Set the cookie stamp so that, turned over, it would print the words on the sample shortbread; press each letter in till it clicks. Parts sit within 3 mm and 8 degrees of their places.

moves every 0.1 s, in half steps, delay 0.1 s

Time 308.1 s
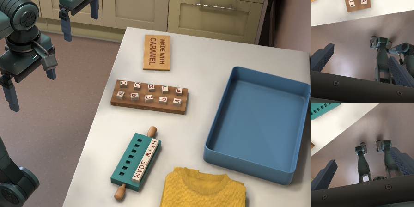C546 R441702451500600500448500415110e385657402 L457721532500600499448499414110e432694597

hold
B500500495
B500500482
B500500465
B500500449
B500500439
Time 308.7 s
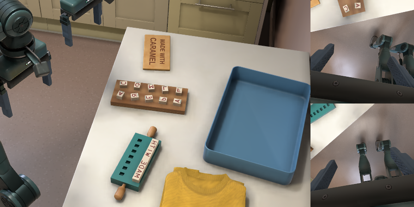C546 R438702444500600500442500418110e380657400 L460721524499600499442499418110e437694593

B500500432
B500500431
B500500436
B500500446
B500500460
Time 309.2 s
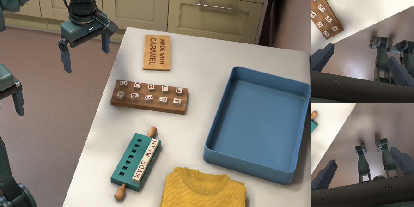C546 R424702424500600500424500434110e358657394 L464721496499600500425499434110e458694569

B500500477
hold
hold
hold
hold
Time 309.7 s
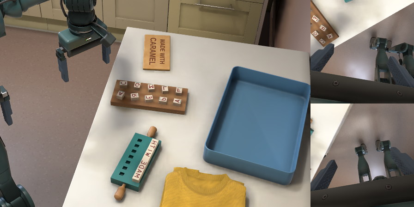C546 R420702419500600500421500439110e350657394 L464721490499600500421499439110e464694560

hold
L507506507500492500500
L519512514500480500500
L534520526500462500500
L549530535500446500500
L562538546500432500500
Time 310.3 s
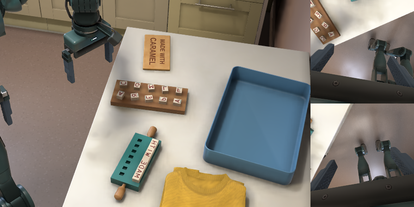C546 R420702419500600500421500439110e350657394 L468724492499600500431499428110e458681566

L565540551500426498500
L567542553500424498500
L567542551500426498500
L563540549500430498500
L558538544500436498500
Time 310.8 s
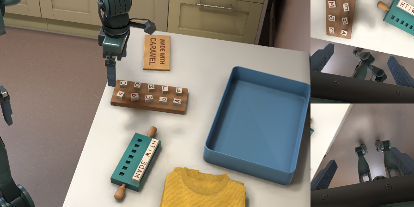C546 R420702419500600500421500439110e350657394 L485734505499600500489500401110e449670571

L543528534500452500500
L528518523502468500500
L513508509500484500500
hold
L500500500
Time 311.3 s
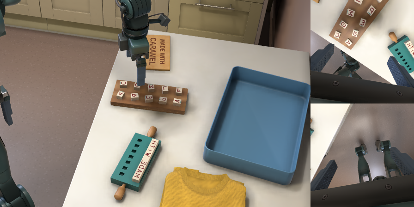C546 R420702419500600500421500439110e350657394 L495741513499600500529500404110e450670570

hold
L500502500502498498460
L497506506502490500460
L495516512500478500460
L490530523500460500460
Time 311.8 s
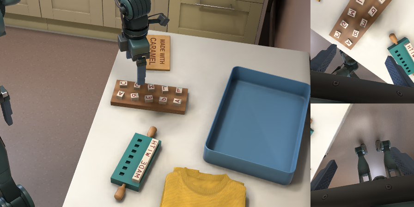C546 R420702419500600500421500439110e350657394 L495742514500600501534501406096e449670570

L485540531500442500460
L482550538500428500460
L480556542500420498461
L479558546500418498500
L479558546500418500500
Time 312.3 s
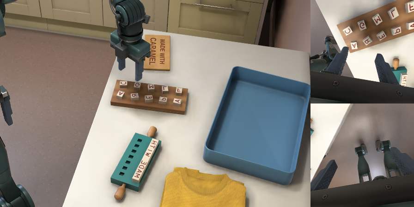C546 R420702419500600500421500439110e350657394 L491754523500600501581500441051e446665571

L480554542500422500500
L482548536500428500500
L487536529500446500500
L492524519500464500500
L495512510500482498500
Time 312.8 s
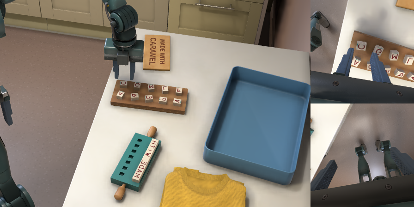C546 R420702419500600500421500439110e350657394 L486766533499600500600501498035e445662571

L498504504
hold
hold
L500520500
L500540498500500502500
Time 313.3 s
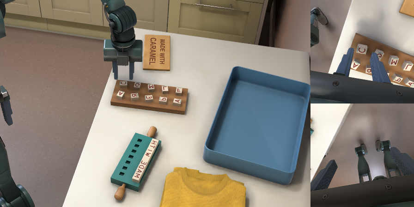C546 R420702419500600500421500439110e350657394 L486767533500600500600500503035e444662570

L498542498
L500530498
L500514500
hold
hold
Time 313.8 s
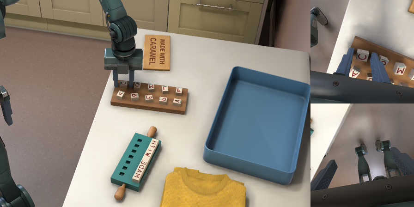C546 R420702419500600500421500439110e350657394 L486775533499600500600501503035e449666569

L500500500500500500478
hold
hold
hold
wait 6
L500478500
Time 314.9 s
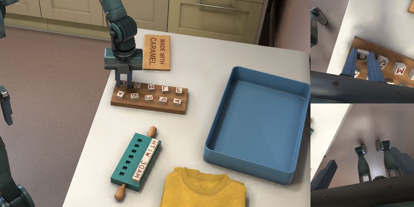C546 R420702419500600500421500439110e350657394 L486775533499600500600501503022e449666569

L500458498
L500450484500502500500
L500456464500506500500
L502466436500508500500
L503476408500512500500
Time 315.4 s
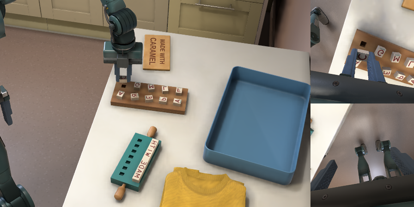C546 R420702419500600500421500439110e350657394 L486766530499600500600501502022e446662570

L506488386500516500500
L505494376500516500500
L505498374500516500500
L505500376498516500500
L506502380498516500500e552676445
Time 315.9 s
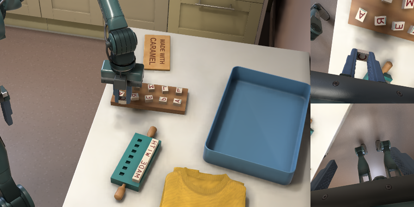C546 R420702419500600500421500439110e350657394 L486763501499600501599501488022e459679564

L504502380500514500500e543668416
L503502376500516500500
L501504371500518500500
L501508375500518500500
L502510384500516500500
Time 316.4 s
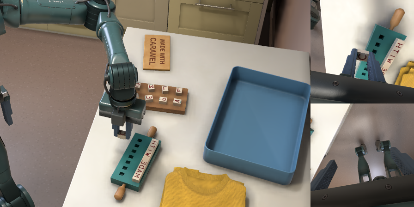C546 R420702419500600500421500439110e350657394 L488763469498600500596502474022e470718541

L501518408500512500500
L501522434500508498500
L501518466498506498500
L499510488
hold
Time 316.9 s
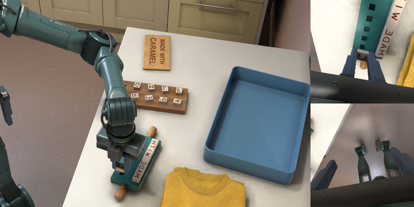C546 R420702419500600500421500439110e350657394 L488767447499600501593501464022e470726518

hold
L501508508500498502500
L503516512
L503518510
L502514504
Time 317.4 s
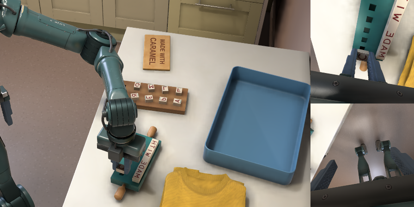C546 R420702419500600500421500439110e350657394 L488769448499600500593501464022e470726520

L500512502
L500512500
L500514500
L500516502
L498516502
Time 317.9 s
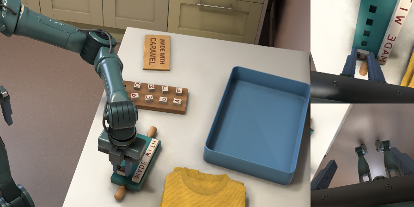C546 R420702419500600500421500439110e350657394 L488772449499600500593501464022e470727521

L500514502
hold
hold
L500514502
L500522504
hold
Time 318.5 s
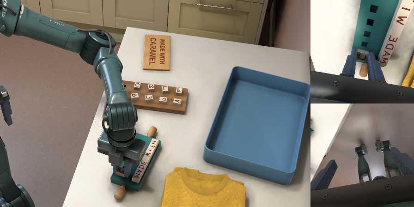C546 R420702419500600500421500439110e350657394 L488773449499600499593501464022e470727521

hold
hold
L498530504
L498536504
hold
L497536506504500502500
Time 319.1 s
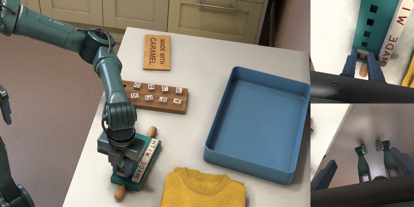C546 R420702420501600500421500439110e350657394 L488773449500600499594500465022e470727521

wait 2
L495544506
L495550506
hold
L495550508
hold
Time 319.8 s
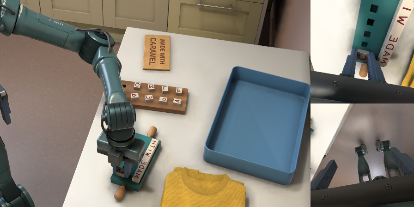C546 R420702420501600500421500439110e350657394 L488773449500600498594499465022e470727521

hold
L497530506
L500514504
L500506502
L500500502
L502498502
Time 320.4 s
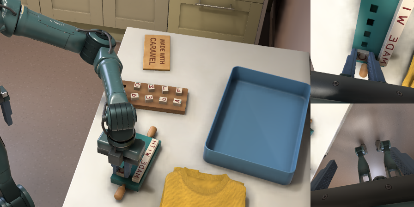C546 R420702419500600500421500439110e350658394 L488773449499600499594500465022e470727521

hold
hold
L500500502502500500513
hold
hold
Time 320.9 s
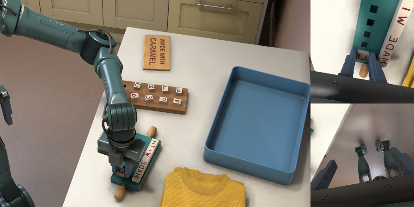C546 R420702419500600500421500439110e350657394 L488773449499600500594501465029e470727521

hold
L500496498
L500480498
L500464502
L498462516500508500500
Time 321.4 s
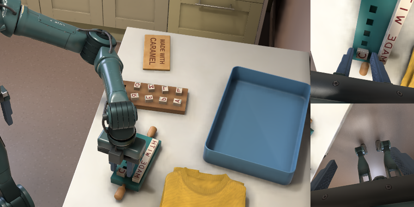C546 R420702419500600500421500439110e350657394 L488771449499600500593501465035e470726520

L498468536500522500500
L497478566500540502500
L497484592500556502500
L495492612500568502500
L491496624500576502500
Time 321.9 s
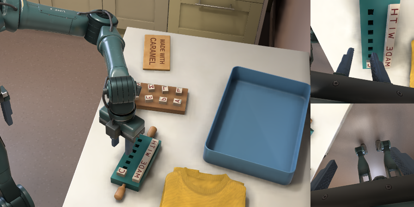C546 R420702419500600500421500439110e350657394 L488764465499600500577501436035e471720534

L493498630500580502500
L493498630500580500500
L493500630500580500500
L493502628500580502500
L496506622500576502500
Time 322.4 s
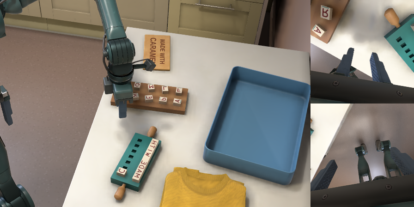C546 R420702419500600500421500439110e350657394 L485764499499600501516501401035e461689563

L497510610500568500500
L495518586500552500500
L496520556500536500500
L499516528500518500500
L501506510500506500500
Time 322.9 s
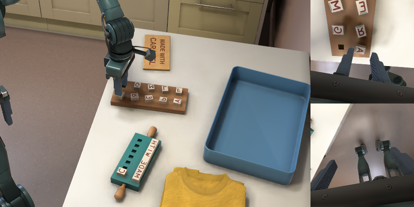C546 R420702419500600500421500439110e350657394 L484767521499600500468500405035e449667569

hold
hold
L500520498
L498538498500498502500
L498540500
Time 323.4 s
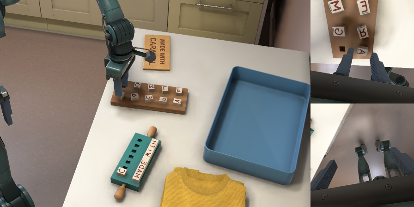C546 R420702419500600500421500439110e350657394 L484770521499600500468500405035e450668569

L500528500500498500500
L500514500
hold
hold
L500500500500500500478
hold
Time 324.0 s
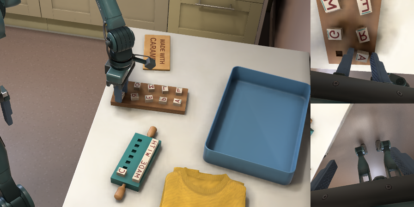C546 R420702419500600500421500439110e350657394 L484775522499600500469499405035e452671568

hold
hold
hold
hold
L500478500500498500500
L500458498500494500500
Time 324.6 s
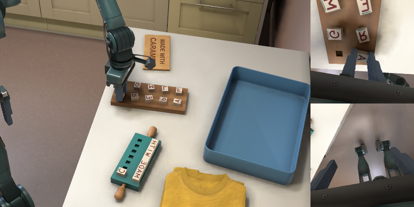C546 R420702419500600500421500439110e350657394 L484775522499600500469499405022e452671568

L501450486500488500500
L503458466500478500500
L506468438500462500500
L507478414500446500500
L511488395500432500500
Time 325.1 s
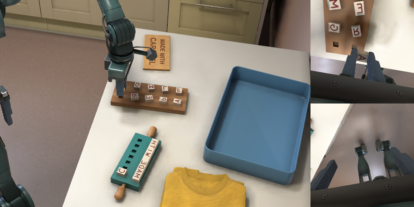C546 R420702419500600500421500439110e350657394 L485765514499600500486500401022e452670568

L512496385500424500500
L512500379500422500500
L512500379500420500500e548668426
L510502378500420498500e538648399
L508506380502422498500
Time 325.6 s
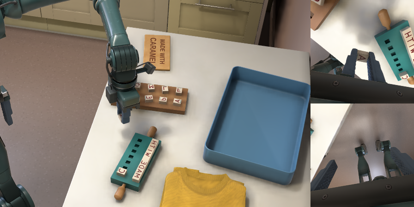C546 R420702419500600500421500439110e350657394 L488763485498600500550501413022e466703556

L508510384502426500500
L506512396500434500500
L506518422500450498500
L503522448500466498500
L501516474500484498500
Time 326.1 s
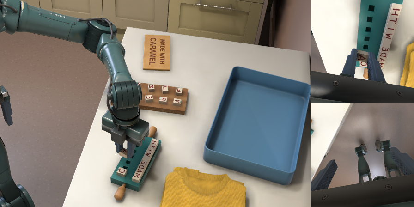C546 R420702419500600500421500439110e350657394 L490766457498600500591502458022e470724528

L501506492498494500500
L500502500
hold
hold
hold
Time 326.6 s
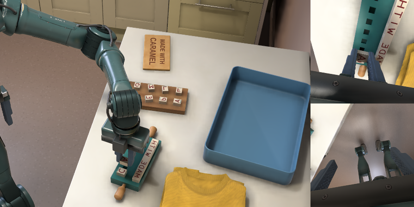C546 R420702419500600500421500439110e350657394 L490768454499600500594501465022e470726525

L500512502
L500522502
L500522500
L500514500
L500514500
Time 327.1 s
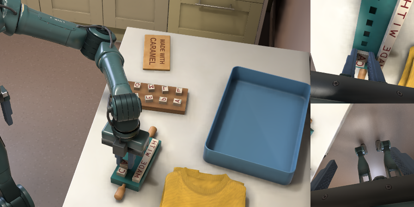C546 R420702419500600500421500439110e350657394 L490771454498600500594501465022e470727525

L500514502
L500512502
hold
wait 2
L498518502
L498532504
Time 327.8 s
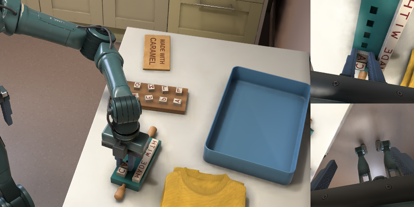C546 R420702419500600500421500439110e350657394 L490773454499600499594501465022e469727526

L496542504
L495550506
L495552506
hold
hold
L498532504
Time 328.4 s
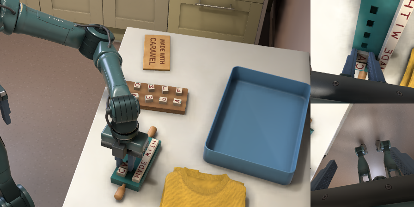C546 R419702420501600500421500439110e350657394 L490773454500600498594499465022e469727526

L498514502
L500506502
L500500500
L500498500
hold
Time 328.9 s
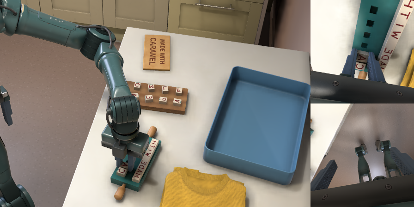C546 R420702419500600500421500439110e350657394 L490773454499600499594500465022e469727526

hold
L500500500500500500512
hold
hold
hold
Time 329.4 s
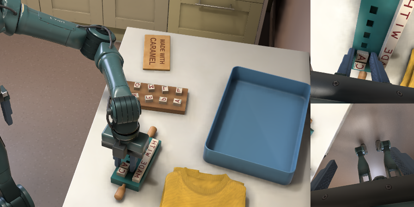C546 R420702419500600500421500439110e350657394 L490773454499600499594500465034e469727526

L500490500
L500470500
L501460508
L502464522500496500500
L504472545500488500500
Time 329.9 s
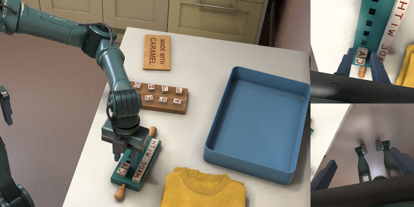C546 R420702419500600500421500439110e350657394 L491767455499600499594501465034e470725526

L505480571500482500500
L504490595502478500500
L507496611502474502500
L508498615500472502500
L508498617500472500500
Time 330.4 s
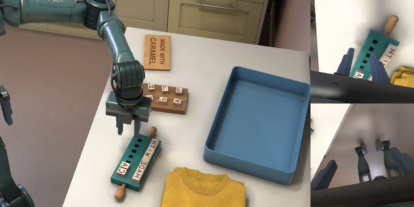C546 R420702419500600500421500439110e350657394 L492764478498600499599501484034e468715545

L506498615500474500500
L506500615500474500500
L509502613500474498500
L509506609500474498500
L507512591500478500500
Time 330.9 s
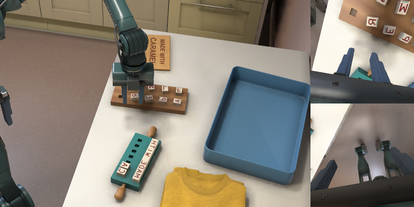C546 R420702419500600500421500439110e350657394 L494764508499600499600501508034e459677564

L505520565500484500500
L502520536502492500500
L500510516
hold
L502500500500500500500
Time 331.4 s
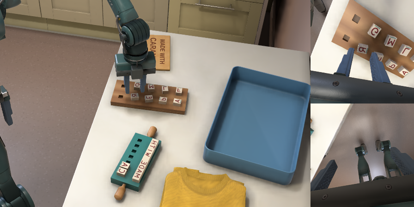C546 R420702419500600500421500439110e350657394 L495768520499600500598501518034e454669565

hold
hold
L498520500500504500500
L498540500500506500500
L500542500
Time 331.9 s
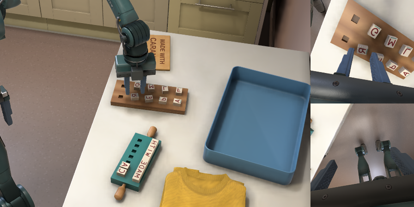C546 R420702419500600500421500439110e350657394 L494770520499600499599501517034e455670565

L502528498
L500514500
hold
hold
L500500500500500500478
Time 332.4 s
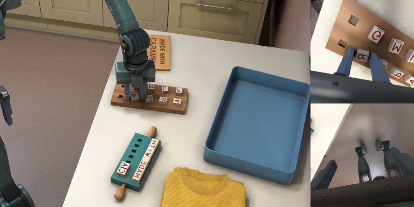C546 R420702419500600500421500439110e350657394 L495776520499600499599501516034e457674565

hold
hold
hold
hold
hold
L500478500500510500500
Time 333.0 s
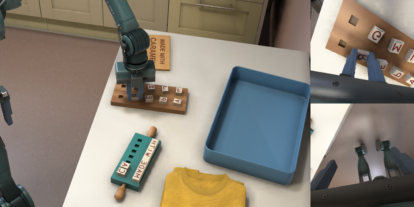C546 R420702419500600500421500439110e350657394 L495776520499600499599501516022e457674565

L500458498500516500500
L499450490500502500500
L498456478500478500500
L498466460500450500500
L498476443498428500500
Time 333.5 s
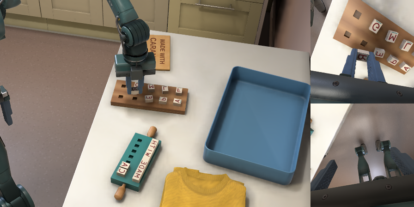C546 R420702419500600500421500439110e350657394 L495766517499600499598501521022e454669565

L497488431498412500500
L498494423498402500500
L498500421500398500500
L498502421500398502500
L498502421500398502500
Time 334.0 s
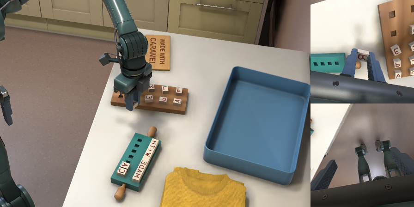C546 R420702419500600500421500439110e350657394 L494763498499600499550501586022e461680562

L500500424500396500500e520672460
L498500421500396500500
L496498417500398500500
L496504419502398500500
L496506421502398500500e514552417
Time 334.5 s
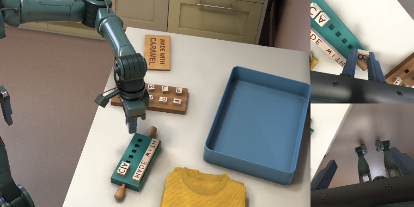C546 R420702419500600500421500439110e350657394 L493763477499600498461501592022e466717549

L495508427502404500500e513526427
L497510433500414500500e512512439
L499518450500434500500
L499522466500454500500
L498516484500476502500
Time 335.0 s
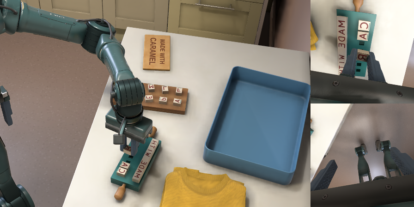C546 R420702419500600500421500439110e350657394 L493766460499600499409499541022e469725531

hold
hold
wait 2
L500512498
L500524496500500498500
L500524498
